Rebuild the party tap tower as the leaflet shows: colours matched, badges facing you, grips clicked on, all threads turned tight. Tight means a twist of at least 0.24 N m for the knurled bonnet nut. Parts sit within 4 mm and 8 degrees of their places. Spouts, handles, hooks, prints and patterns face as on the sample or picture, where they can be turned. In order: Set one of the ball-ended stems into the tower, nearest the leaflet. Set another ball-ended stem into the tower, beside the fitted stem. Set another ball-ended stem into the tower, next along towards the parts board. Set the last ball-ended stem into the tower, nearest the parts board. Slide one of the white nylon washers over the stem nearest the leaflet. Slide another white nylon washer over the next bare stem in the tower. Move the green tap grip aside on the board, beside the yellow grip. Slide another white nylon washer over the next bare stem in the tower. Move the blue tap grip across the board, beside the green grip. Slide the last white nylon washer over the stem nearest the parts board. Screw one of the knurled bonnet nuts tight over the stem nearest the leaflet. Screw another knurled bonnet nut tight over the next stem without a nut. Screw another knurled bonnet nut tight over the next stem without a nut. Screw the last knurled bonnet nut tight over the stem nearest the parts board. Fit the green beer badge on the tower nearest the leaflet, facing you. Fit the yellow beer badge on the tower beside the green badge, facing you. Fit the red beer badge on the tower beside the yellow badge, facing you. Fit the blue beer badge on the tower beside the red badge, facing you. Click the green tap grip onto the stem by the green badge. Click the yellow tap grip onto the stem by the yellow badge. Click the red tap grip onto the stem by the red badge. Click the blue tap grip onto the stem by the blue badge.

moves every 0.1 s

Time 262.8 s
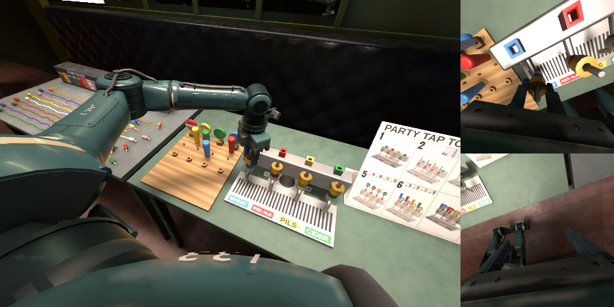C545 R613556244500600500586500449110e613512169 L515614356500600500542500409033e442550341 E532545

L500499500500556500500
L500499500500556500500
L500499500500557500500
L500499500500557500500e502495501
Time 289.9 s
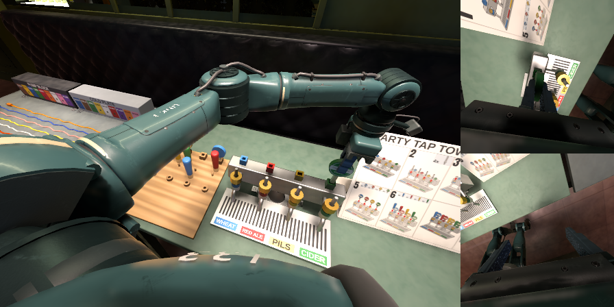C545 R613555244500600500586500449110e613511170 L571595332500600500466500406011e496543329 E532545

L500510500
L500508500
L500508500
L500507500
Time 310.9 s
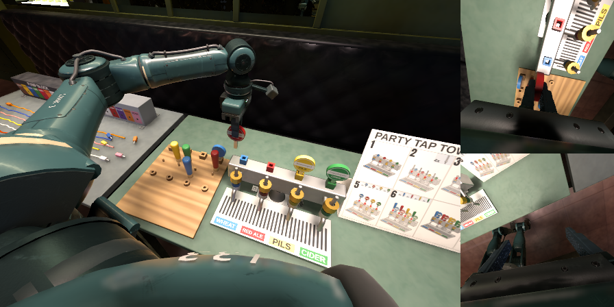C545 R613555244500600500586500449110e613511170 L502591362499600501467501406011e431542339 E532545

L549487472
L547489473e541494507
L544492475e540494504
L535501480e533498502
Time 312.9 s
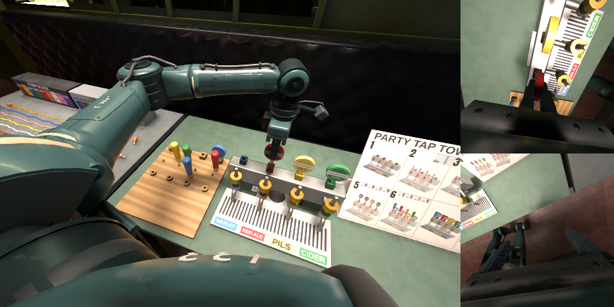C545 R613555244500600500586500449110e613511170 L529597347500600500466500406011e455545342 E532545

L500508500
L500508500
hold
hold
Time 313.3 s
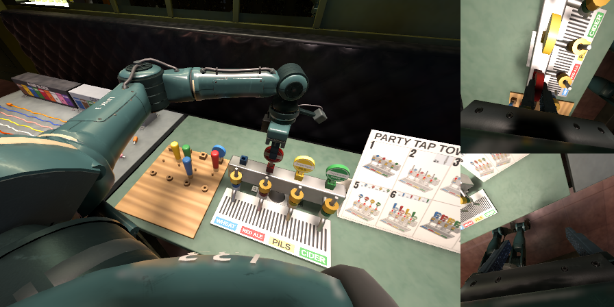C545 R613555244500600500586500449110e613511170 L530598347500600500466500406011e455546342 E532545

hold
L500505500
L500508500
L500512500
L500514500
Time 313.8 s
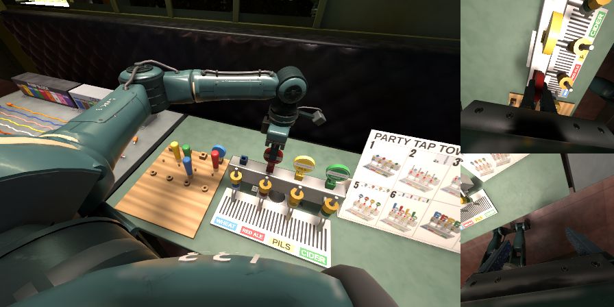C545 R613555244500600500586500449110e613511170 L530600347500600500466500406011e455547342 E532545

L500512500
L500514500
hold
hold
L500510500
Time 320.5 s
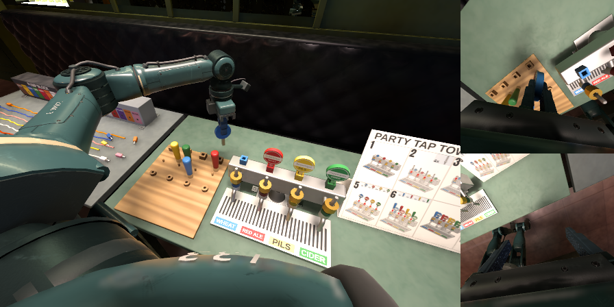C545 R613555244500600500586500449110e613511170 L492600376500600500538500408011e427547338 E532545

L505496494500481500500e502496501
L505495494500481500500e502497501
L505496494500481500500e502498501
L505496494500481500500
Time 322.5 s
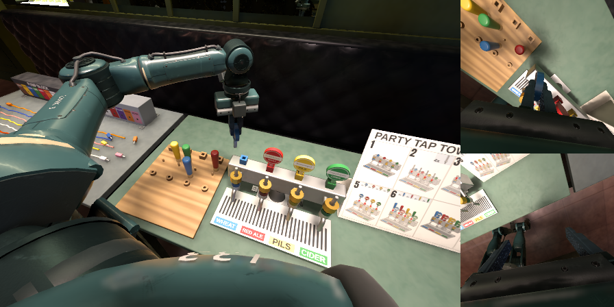C545 R613555244500600500586500449110e613511170 L502591363500600501597500524011e431543339 E532545

L504496494500481500500
L504496494500481500500
L505496494500480500500
L505495494500480500500
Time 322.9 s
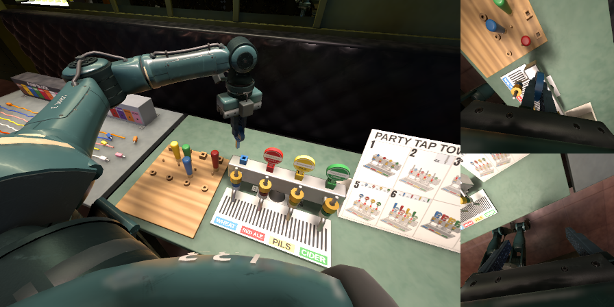C545 R613555244500600500586500449110e613511170 L504590360500600501586500551011e432543340 E532545

L505495494500481500500
L505496494500481500500e503495501
L505496494500481500500
L505495494500481500500
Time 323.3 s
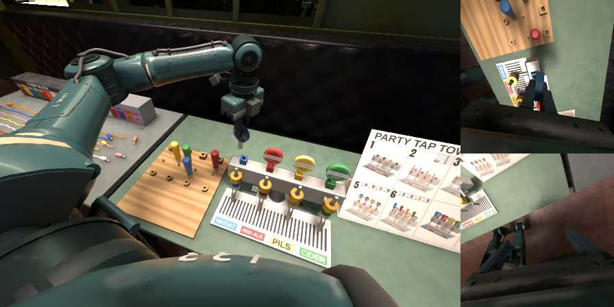C545 R613555244500600500586500449110e613511170 L506588358499600501569500573011e433542340 E532545

L504496494500481500500
L504496494500481500500
L504497494500482499500
L505499495500483499500
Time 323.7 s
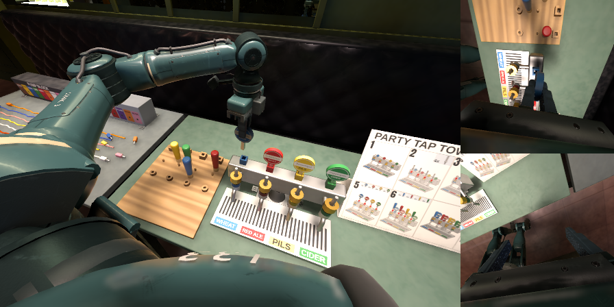C545 R613555244500600500586500449110e613511170 L508587356500600501549500587011e435542340 E532545

L503507496499486500500
L502514497499490500500
L501515498500494500500
L501511499
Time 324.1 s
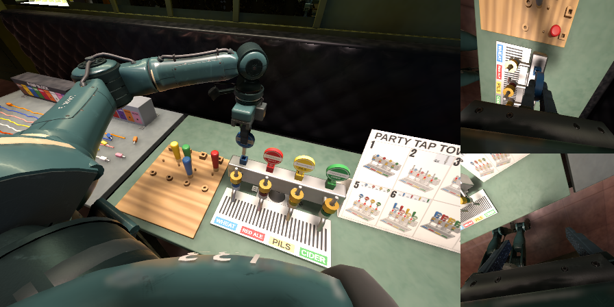C545 R613555244500600500586500449110e613511170 L509592354500600500534500594011e435544340 E532545

L500506499
L500502500
hold
hold
L500504500
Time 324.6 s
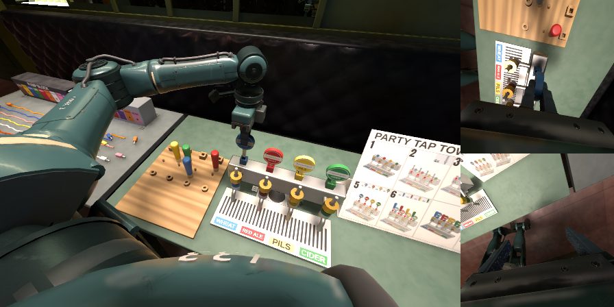C545 R613555244500600500586500449110e613511170 L509593354500600500535500594011e435544340 E532545

L500508500
L500510500
L500511500
L500510500
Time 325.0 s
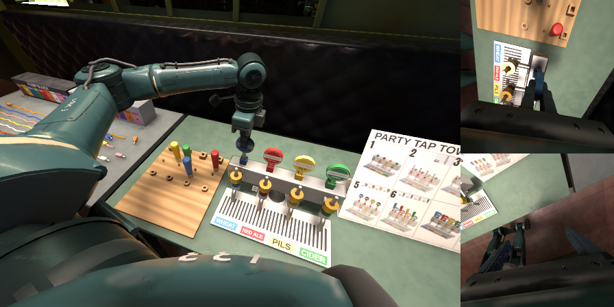C545 R613555244500600500586500449110e613511170 L509596354500600500535500594011e435546340 E532545

L500509500
hold
hold
hold
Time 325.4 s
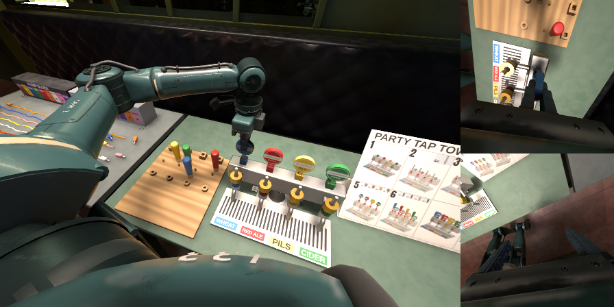C545 R613555244500600500586500449110e613511170 L509598354500600500535500594011e435547340 E532545

L500505500e499497500
L500509500e500499500
L500511500
L500513500
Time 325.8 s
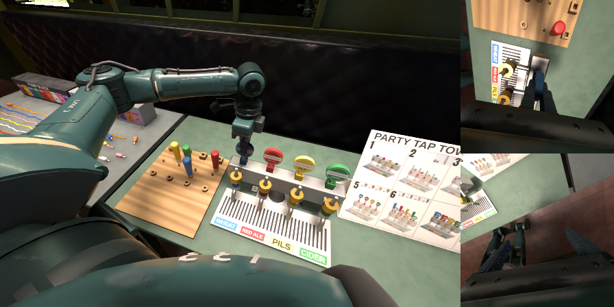C545 R613555244500600500586500449110e613511170 L509601354500600500535500594011e435547340 E532545

L500512500
L500514500
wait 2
L500510500
L500506500
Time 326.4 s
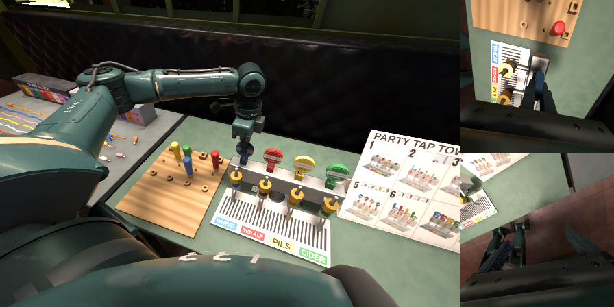C545 R613555244500600500586500449110e613512170 L509601355500600500534500594011e435547341 E532545

L500502500
L500500500500500500515
L500499500
hold
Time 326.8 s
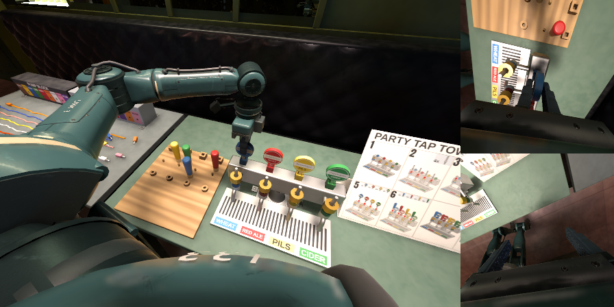C545 R613555244500600500586500449110e613511170 L509600354499600500534500594024e435547340 E532545

hold
hold
hold
L500495500
L500487500
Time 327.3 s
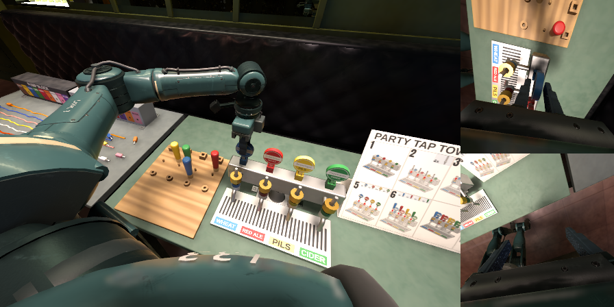C545 R613555244500600500586500449110e613511170 L509600354500600500535500594026e435547340 E532545

L499474501
L497465502500501500518
L485468507500507500500
L472480513500513500500
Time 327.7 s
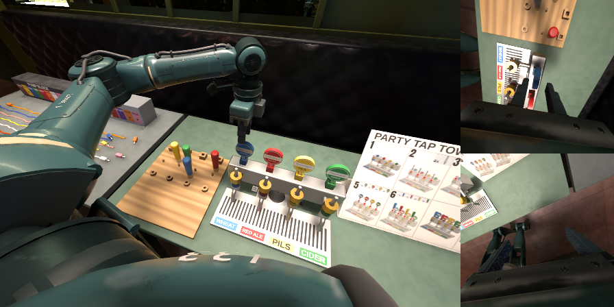C545 R613555244500600500586500449110e613511170 L506587355500600500538500592039e433542340 E532545

L462499518500516500500
L459515520500518500500
L458523520500518500500
L458523519500519500500e470504486
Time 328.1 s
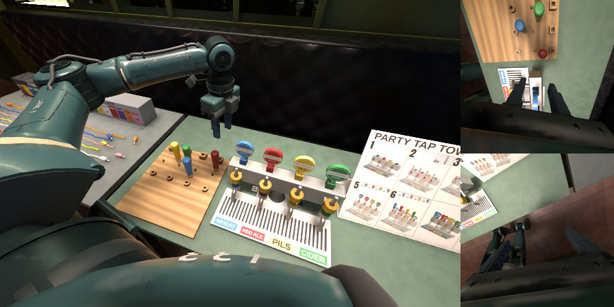C545 R613555244500600500586500449110e613511170 L490591363500600500560500580044e420544335 E532545

L458522519500519501500e473502486
L458522520500519501500e477502487
L458523520500518500500
L459523519500518500500
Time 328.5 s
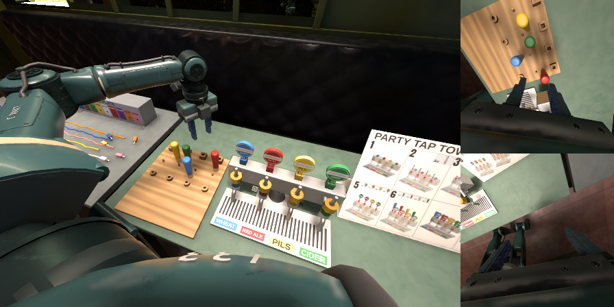C545 R613555244500600500586500449110e613511170 L472600371500600500579500561044e409545329 E532545

L462523518500517500500
L466524516500515500500
L475525511500511500500
L485523507500507501500
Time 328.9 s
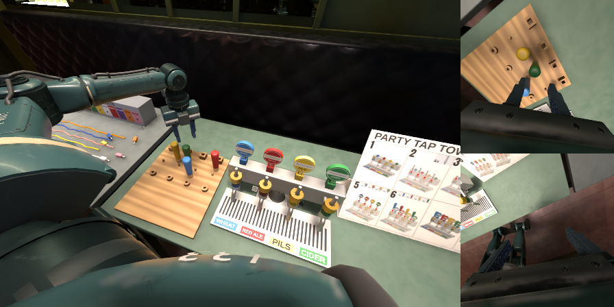C545 R613555244500600500586500449110e613511170 L458611378501600499590499543044e405547325 E532545

L493518503501504501500
L498512501
hold
hold
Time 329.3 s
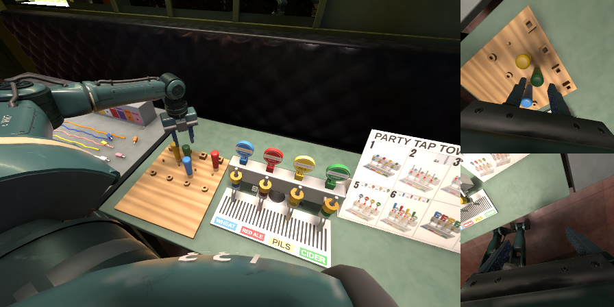C545 R613555244500600500586500449110e613511170 L456616378500600500592500540044e405548325 E532545

hold
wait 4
L501504500
L500509500
L500517500
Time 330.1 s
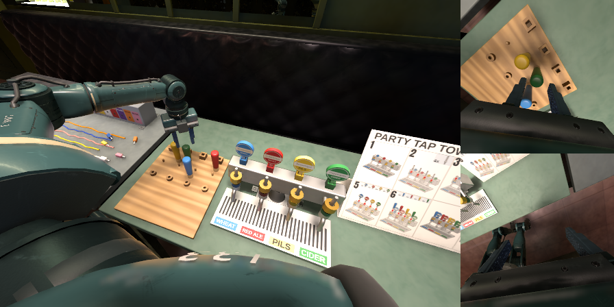C545 R613555244500600500586500449110e613511170 L456618378500600500592500540044e405548325 E532545

L500521500
L500522500
L500520500
L500515500
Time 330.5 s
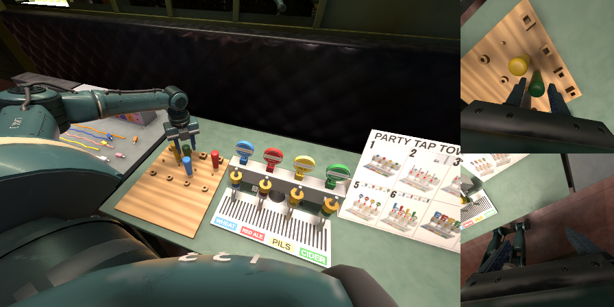C545 R613555244500600500586500449110e613511170 L456626379500600500592500540044e406551326 E532545

L500509500
L500504500
hold
hold
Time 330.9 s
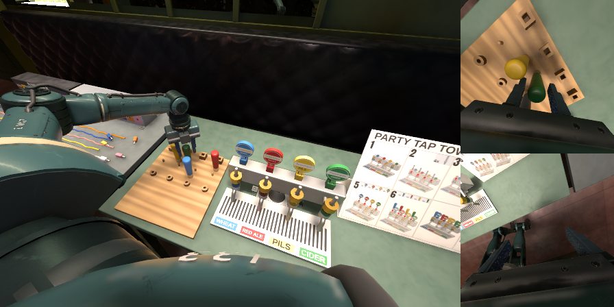C545 R613555244500600500586500449110e613511170 L456629379500600500592500540044e407552326 E532545

L500500500499500500460
L500500500499500500460
L500500500500500500460
L500500500501500500466
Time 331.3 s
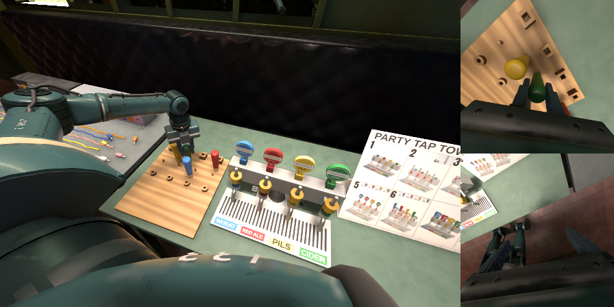C545 R613555244500600500586500449110e613511170 L456629379500600499592500540030e407552326 E532545

hold
hold
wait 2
L500493500
L500484500e497492499
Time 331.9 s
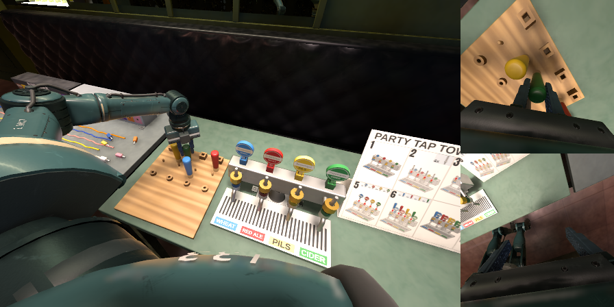C545 R613555244500600500586500449110e613511169 L456628378500600500592500540029e407552326 E532545

L500469501e495488498
L500456501e494488497
L500447500e494487497
L501443500e496487498
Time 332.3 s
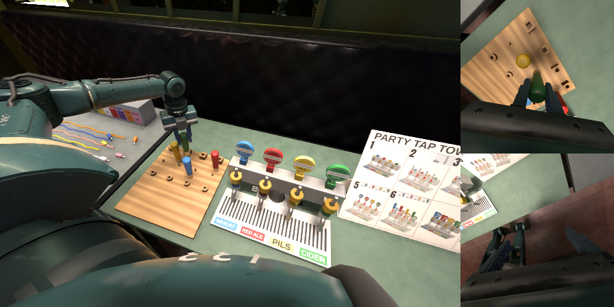C545 R613555244500600500586500449110e613511170 L456611379500600500592500540029e404547325 E532545

L500442501e498486500
L502442500
L508445496
L518450490499501500500
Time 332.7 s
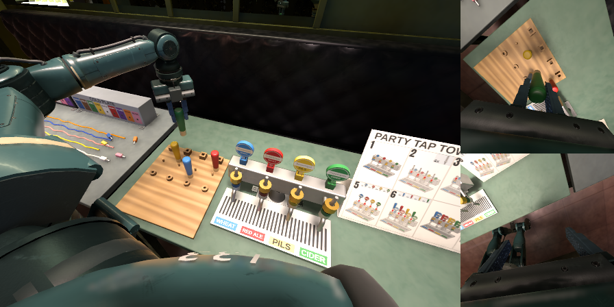C545 R613555244500600500586500449110e613511170 L457587378500600500592500540029e404541325 E532545

L531466481499503500500
L543482474500504500500
L549492470500505500500
L551495470500505500500
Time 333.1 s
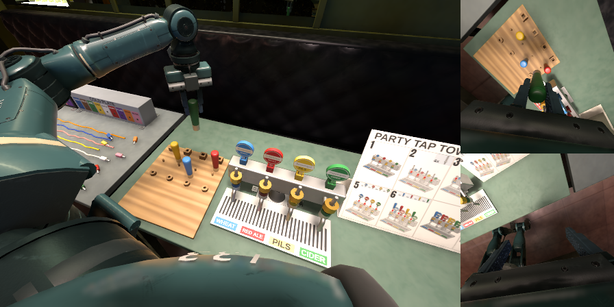C545 R613555244500600500586500449110e613511170 L474577368500600500594500534029e411539330 E532545

L550496469500505499500e528496515
L550497469499505499500e531495515
L550496470500505499500e535496515
L550496469500505500500e538495514
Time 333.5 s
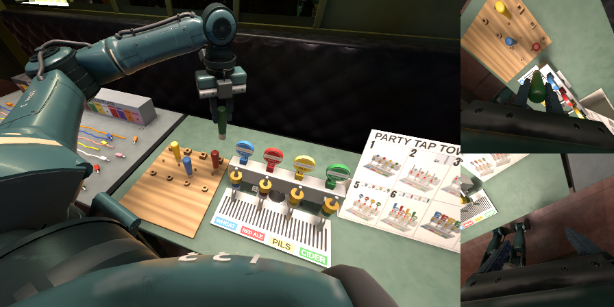C545 R613555244500600500586500449110e613511170 L495575356500600500596500528029e424538337 E532545

L550496469500505500500
L550496470500505500500
L550496470499504499500
L550496469499504499500
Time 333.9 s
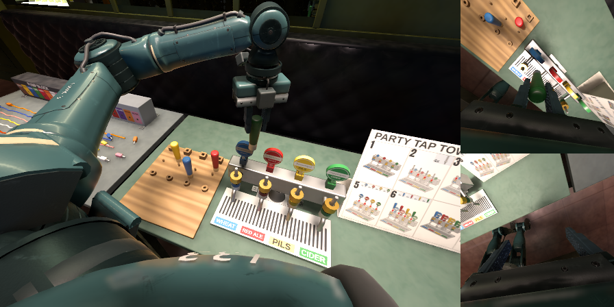C545 R613555244500600500586500449110e613511170 L516574343499600500598501521029e443536342 E532545

L550496469500505500500
L550495469500505500500e552491497
L550496469500505499500
L549496470500505499500
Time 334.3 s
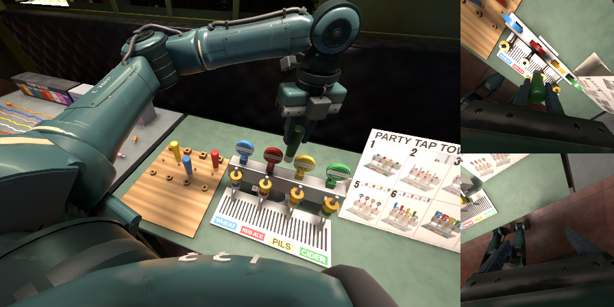C545 R613555244500600500586500449110e613511170 L535572332499600500599501515029e465533341 E532545

L549496470500505500500
L549497470500505500500
L545506472500504499500
L537516477500504499500
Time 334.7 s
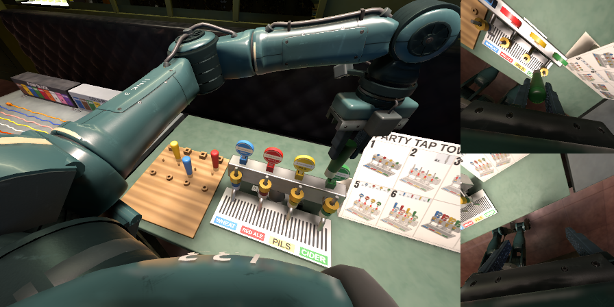C545 R613555244500600500586500449110e613511170 L558571318499600500600501507029e486532334 E532545

L523525486e521509490
L511528494e509509496
L503523498e502510500
L500515499
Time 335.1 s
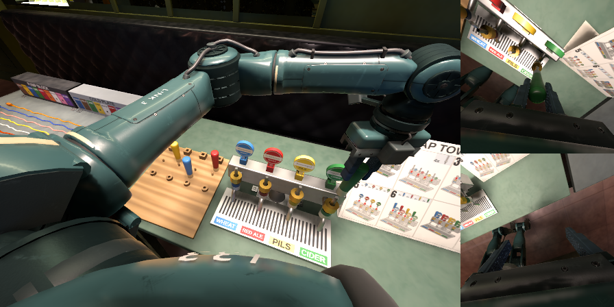C545 R613555244500600500586500449110e613511170 L565582314499600500600501505029e492536331 E532545

L499506500
hold
hold
hold
L500503500
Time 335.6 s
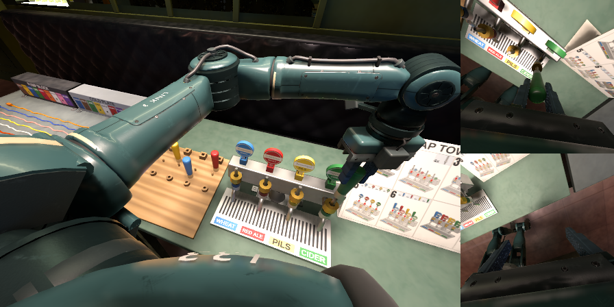C545 R613555244500600500586500449110e613511170 L564584314499600500600501505029e492538332 E532545

L500506500
L500509500
L500510500
L500510500
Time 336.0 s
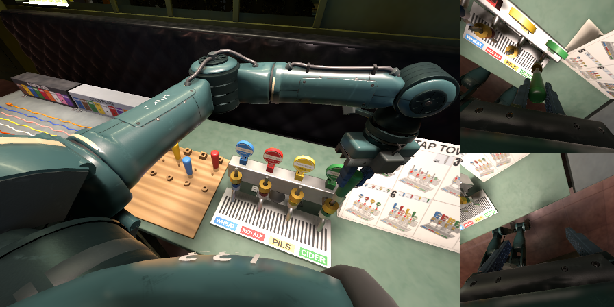C545 R613555244500600500586500449110e613511170 L564587314499600500600501505029e492539332 E532545

L500509500
L500508500
L500507500
hold
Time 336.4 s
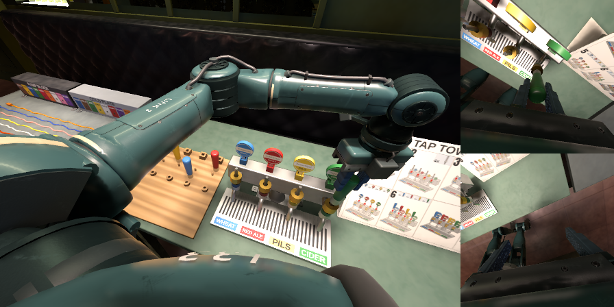C545 R613555244500600500586500449110e613511170 L564591314499600500600501505029e492541332 E532545

hold
L500501500
hold
hold
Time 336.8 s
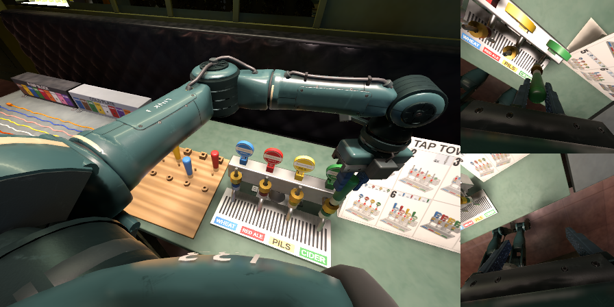C545 R613555244500600500586500449110e613511170 L565591314500600501600500505029e492541332 E532545

L500504500
L500507500
L500512500
L500516500
L500518500
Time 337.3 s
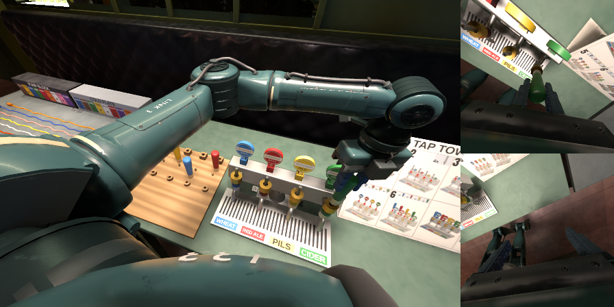C545 R613555244500600500586500449110e614511170 L565592315500600501600500505029e492542332 E532545

L500519500
L500520500
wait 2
L500516500
L500512500
